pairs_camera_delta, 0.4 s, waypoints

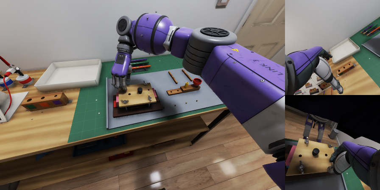R -75 -44 466, 0 67 74, -34 70 -63, 21, tips 15 29 125, 21 65 126, 4 65 125, -13 65 122. L -433 -87 202, 0 67 74, 24 72 -65, 96, tips 15 12 123, 21 -106 124, 4 -106 125, -13 -107 122. Base. Head -14 48. Camera 419, 0 -67 -74

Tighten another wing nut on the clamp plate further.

R: position x=+0 y=+0 z=+0 rotation rx=+0.1 ry=-0.1 rz=+0.0 grip=-4 thumb thumb_x=+0 thumb_y=+4 thumb_z=+0 index index_x=+0 index_y=-3 index_z=+0 middle middle_x=+0 middle_y=-2 middle_z=+0 ring ring_x=+0 ring_y=-3 ring_z=+0 | L: position x=+0 y=+0 z=+0 | base forward=+0 left=+0 turn_left=+0.0
